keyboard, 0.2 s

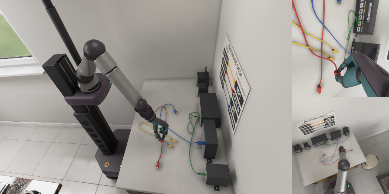R -55 808 504, -3 76 -65, 86 36 37, 1, tips 15 36 124, 16 58 125, 7 45 62, -10 42 56, -22 42 51. Base. Camera 911, -12 68 73, 98 18 0

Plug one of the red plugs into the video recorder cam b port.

> d15 r4 w18 k2 q6 j5 x1
